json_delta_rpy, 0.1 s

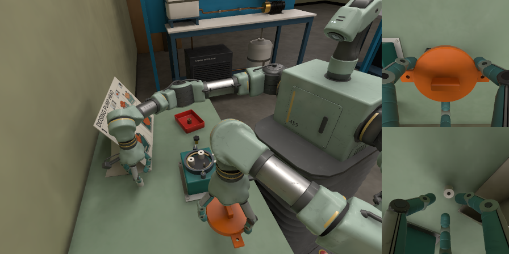R 638 -253 71, -1 0 -100, -30 -96 0, 39, tips 0 -28 147, 24 14 147, -24 14 147. L 485 86 171, 0 1 -100, -21 98 1, 106, tips 0 61 147, 53 -30 147, -53 -30 147. Base. Camera 679 316 669, -35 -72 -60, -88 48 -7

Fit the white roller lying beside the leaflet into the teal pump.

{"left": {"grip": 0.64}}
